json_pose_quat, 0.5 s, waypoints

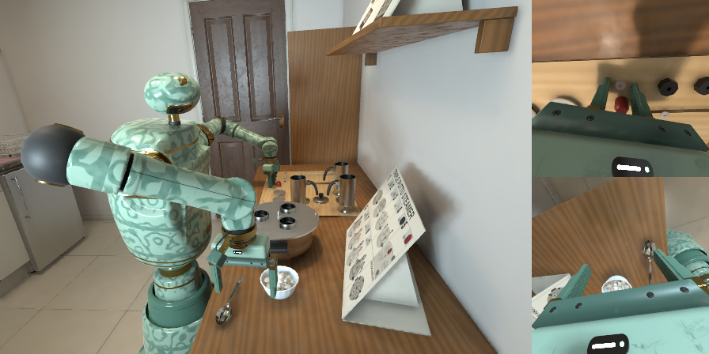R 364 -421 961, 0 0 -100, -99 10 0, 110. L 357 508 842, 0 0 -100, 29 96 0, 34. Base. Camera 474 -916 1388, -10 94 -33, 99 8 -6
{"right": {"position": [0.364, -0.421, 0.961], "rotation": [0.003, -0.669, 0.743, 0.001], "gripper": 0.110}, "left": {"position": [0.357, 0.508, 0.842], "rotation": [0.001, 0.145, 0.990, -0.001], "gripper": 0.034}, "base": [0.000, 0.000, 0.000]}

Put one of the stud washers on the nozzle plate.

{"left": {"position": [0.357, 0.508, 0.859], "rotation": [0.003, 0.145, 0.989, -0.005], "gripper": 0.000}}
